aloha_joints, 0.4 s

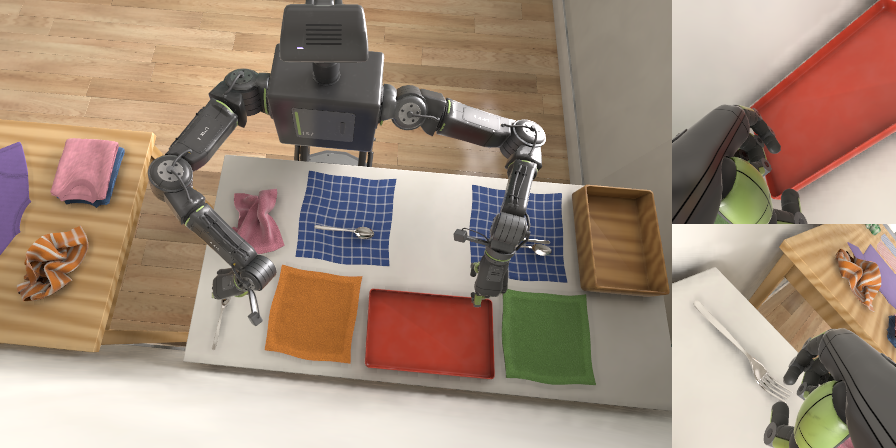R joints 104 23 -111 81 79 -101 132, 554 -199 81, -1 1 -100, 22 -97 -1, 9, tips 18 30 107, 17 65 108, 6 44 74, -10 40 66, -22 39 59. L joints 38 81 -25 105 74 -70 20, 469 444 120, 0 1 -100, -100 0 0, 24, tips 17 -20 106, 16 -74 108, 6 -44 74, -10 -40 66, -21 -39 59. Torso joints 320. Base. Camera 640 90 1125, -29 -3 -96, -10 99 0
[0.670, 1.421, -0.444, 1.839, 1.290, -1.220, 0.353, 0.25, 0.017, -0.020, 0.106, 0.016, -0.074, 0.108, 0.006, -0.044, 0.074, -0.010, -0.040, 0.066, -0.021, -0.039, 0.059, 1.808, 0.394, -1.945, 1.411, 1.371, -1.768, 2.296, 0.10, 0.018, 0.030, 0.107, 0.017, 0.065, 0.108, 0.006, 0.044, 0.074, -0.010, 0.040, 0.066, -0.022, 0.039, 0.059, 0.320, 0.000, 0.000, 0.000]

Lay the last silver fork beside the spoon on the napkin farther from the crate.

[0.670, 1.421, -0.444, 1.839, 1.290, -1.220, 0.353, 0.26, 0.017, -0.020, 0.106, 0.016, -0.074, 0.108, 0.006, -0.044, 0.074, -0.010, -0.040, 0.066, -0.021, -0.039, 0.059, 1.710, 0.341, -1.954, 1.089, 1.375, -1.773, 2.292, 0.10, 0.018, 0.030, 0.107, 0.017, 0.064, 0.108, 0.006, 0.044, 0.074, -0.010, 0.040, 0.066, -0.021, 0.039, 0.059, 0.320, 0.000, 0.000, 0.000]
